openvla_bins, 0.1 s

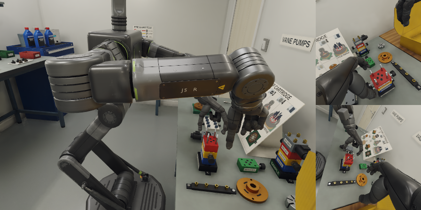R 207 84 503, -4 91 42, 63 -30 72, 72, tips 15 3 125, 24 90 126, 6 91 126, -10 41 66, -21 39 60. L 211 94 734, -9 99 13, -98 -11 18, 72, tips 15 -3 125, 23 -90 125, 7 -91 126, -10 -40 66, -22 -39 60. Base. Camera 530, 4 -91 -41

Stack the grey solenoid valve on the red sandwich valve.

128 128 128 128 128 128 191 128 128 128 128 128 128 128 128 128 128 128 128 128 128 128 131 126 137 128 148 137 194 128 128 128 128 128 128 128 128 128 128 128 128 128 128 128 128 128 128
